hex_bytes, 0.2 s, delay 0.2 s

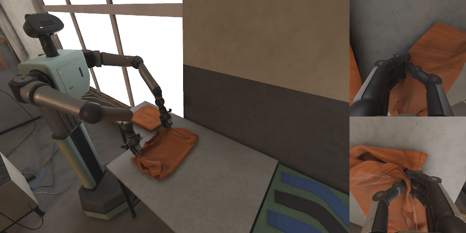R -286 883 786, 21 97 -15, -78 26 58, 2, tips 0 -9 144, 23 5 145, 0 10 148, -23 6 146. L -82 883 1057, 26 95 -20, 76 -32 -56, 0, tips 0 6 143, 23 -3 144, 0 -12 148, -23 -5 145. Base. Camera 924, -2 59 81, 100 4 0

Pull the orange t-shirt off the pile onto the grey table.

800800800800800800FF68007FC80C80080080080080080080080080080A7FB809800800800FFF800800800800800800800800800800800800800800800
